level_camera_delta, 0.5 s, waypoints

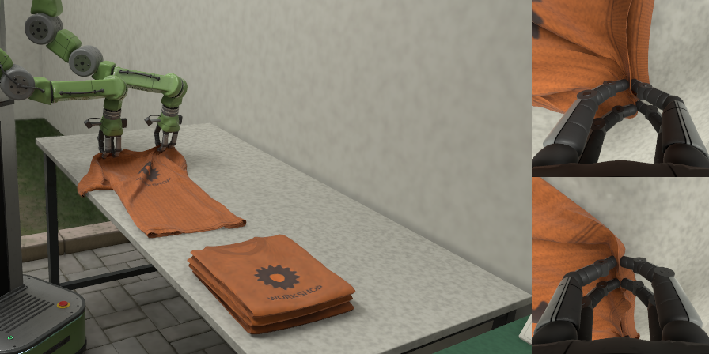R -493 718 2116, -12 97 20, -50 -23 83, 0, tips 19 -10 145, 18 6 143, -18 6 143, -18 -8 144. L -312 719 2216, -12 97 20, -50 -23 83, 0, tips 18 18 146, 18 4 144, -18 18 136, -18 30 146. Base. Camera 775, 3 34 94, 100 -8 0

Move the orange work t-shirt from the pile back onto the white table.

R495518507501500500500t500521489i500474485m500472483r500528483 L495517508501500500500t500475488i500528478m500513489r500471490 B500500500
